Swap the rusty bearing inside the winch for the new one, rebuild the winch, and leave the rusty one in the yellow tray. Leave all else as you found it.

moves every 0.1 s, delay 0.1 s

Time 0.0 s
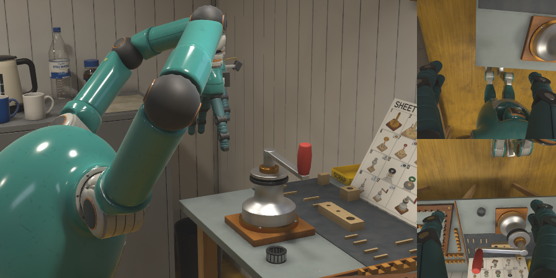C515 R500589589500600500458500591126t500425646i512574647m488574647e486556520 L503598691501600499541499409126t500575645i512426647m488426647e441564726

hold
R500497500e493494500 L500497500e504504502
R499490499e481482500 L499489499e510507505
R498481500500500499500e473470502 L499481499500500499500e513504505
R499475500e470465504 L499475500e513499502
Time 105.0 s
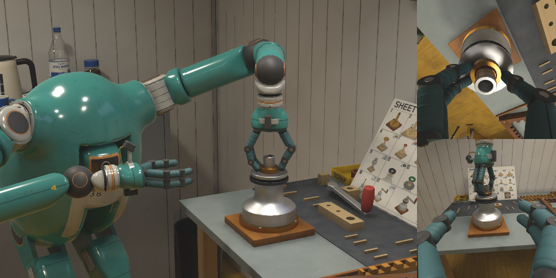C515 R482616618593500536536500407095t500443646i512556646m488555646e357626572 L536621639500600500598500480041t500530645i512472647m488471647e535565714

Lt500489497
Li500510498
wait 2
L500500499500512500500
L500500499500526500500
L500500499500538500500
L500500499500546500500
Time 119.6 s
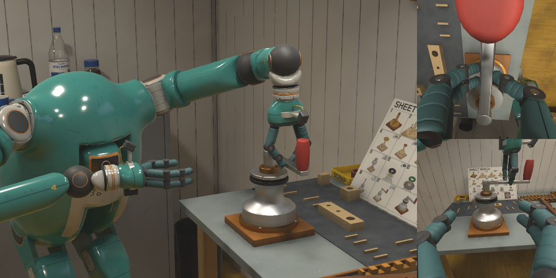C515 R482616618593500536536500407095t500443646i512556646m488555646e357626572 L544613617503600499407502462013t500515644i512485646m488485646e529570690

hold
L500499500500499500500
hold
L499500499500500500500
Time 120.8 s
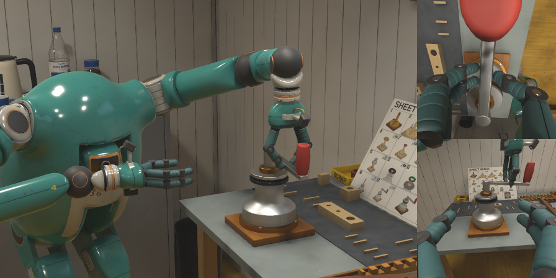C515 R482616618593500536536500407095t500443646i512556646m488555646e357626572 L544613616502600501408502462021t500519645i512481647m488481646e528570688

Lm500490500
Li500495500m500495500
Lt500502500
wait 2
L500496500
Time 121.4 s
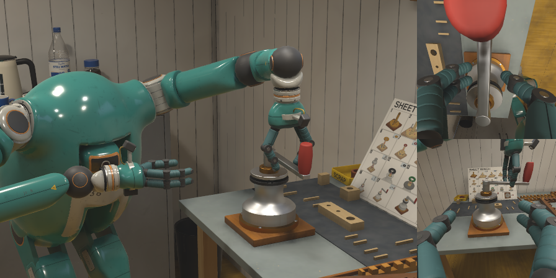C515 R482616618593500536536500407095t500443646i512556646m488555646e357626572 L544613616502600501408502462043t500531646i512470647m488471646e528570688

L500489500
L499481501
L500474503
L499470510
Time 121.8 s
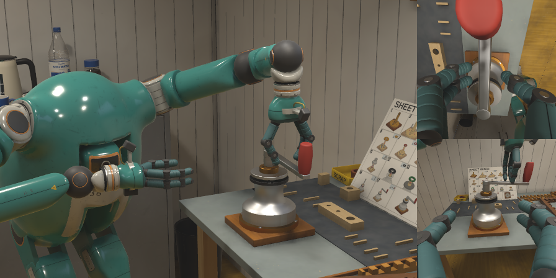C515 R482616618593500536536500407095t500443646i512556646m488555646e357626572 L544609617502600501408502462043t500531646i512470647m488471646e527568687

L498470519
L497474530e507482529
L496481539e510481541
L496487541
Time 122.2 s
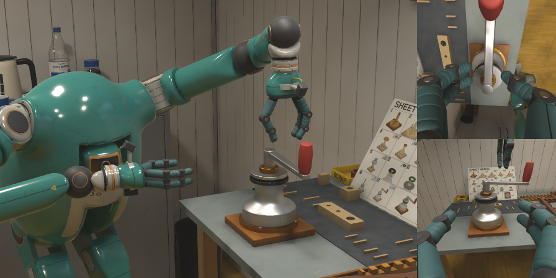C515 R482616618593500536536500407095t500443646i512556646m488555646e357626572 L543596625502600500408502462043t500531645i512470647m488471646e528561694

L496490536
L497493526e504493525
L498495517e500491518
L499497509e499494510
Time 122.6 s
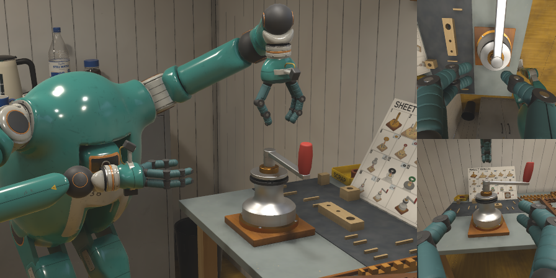C515 R482616618593500536536500407095t500443646i512556646m488555646e357626572 L542591640503600500408502462043t500531645i512470647m488471646e531557710

hold
L501501501
hold
L500500500
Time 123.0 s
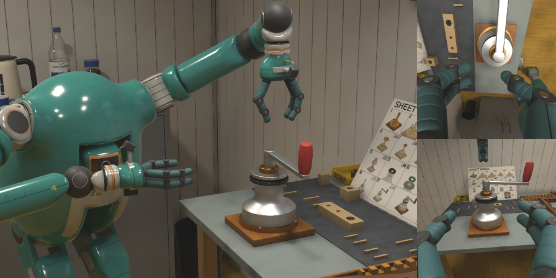C515 R482616618593500536536500407095t500443646i512556646m488555646e357626572 L541591642502600501408502462043t500531645i512470647m488471646e531556713

hold
hold
hold
hold
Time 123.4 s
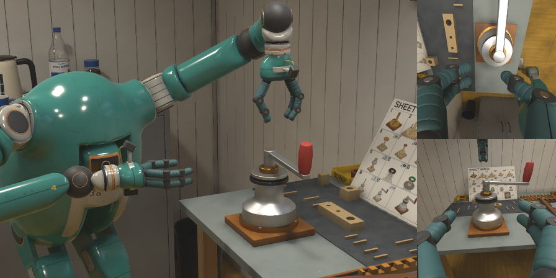C515 R482616618593500536536500407095t500443646i512556646m488555646e357626572 L541591642502600501408502462043t500531645i512470647m488471646e531556713

hold
hold
hold
hold
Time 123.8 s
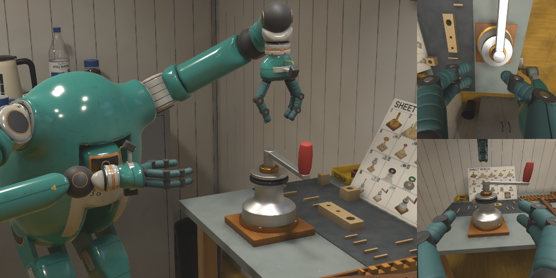C515 R482616618593500536536500407095t500443646i512556646m488555646e357626572 L541591642502600501408502462043t500531645i512470647m488471646e531556713

done
